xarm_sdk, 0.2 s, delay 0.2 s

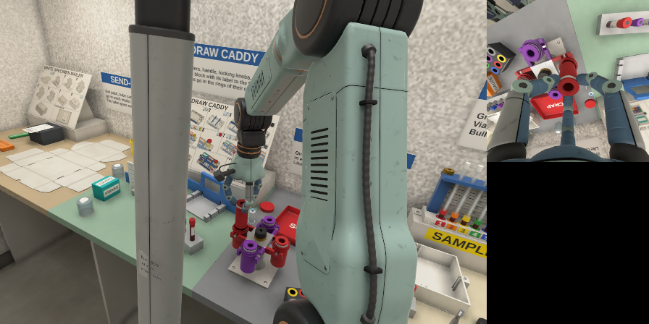R 330 286 1048, 1 1 -100, 77 63 1, 29, tips 0 -22 146, 20 12 146, -19 11 146. Base. Camera -225 36 1474, 81 38 -44, 46 -88 8
arm.set_servo_cartesian([329.9, 286.5, 1048.4, 179.3, -0.1, 129.3])
arm.set_gripper_position(171)
arm.move_thumb(0.0, -22.0, 146.2)
arm.move_index(20.1, 11.6, 146.1)
arm.move_middle(-18.6, 11.0, 146.4)
base.move(0.0, 0.0, 0.0)

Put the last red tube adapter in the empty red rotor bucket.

arm.set_servo_cartesian([330.7, 286.7, 1038.5, 179.4, -0.2, 129.3])
arm.set_gripper_position(83)
arm.move_thumb(0.0, -11.1, 142.0)
arm.move_index(7.2, 4.5, 140.3)
arm.move_middle(-6.6, 2.0, 140.4)
base.move(0.0, 0.1, 0.0)
